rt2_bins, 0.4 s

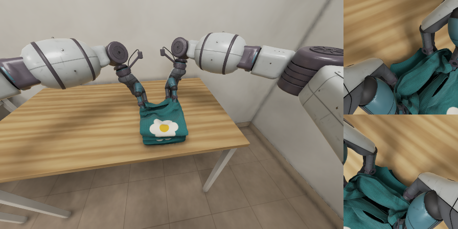R 729 -103 898, -81 7 -59, 59 25 -77, 13, tips 21 41 153, 30 74 154, 6 74 154. L 708 42 896, -78 -19 -59, -62 16 77, 14, tips 21 -40 153, 29 -75 154, 6 -73 154. Base. Head -10 42. Camera 257 -14 1247, 73 -13 -67, -17 -98 0

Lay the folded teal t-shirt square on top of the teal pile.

0 126 128 130 128 128 128 199 129 126 128 128 131 128 128 134 128 127 129 131 128 127 128 195 128 129 128 128 125 128 128 121 129 128 128 128 128 128
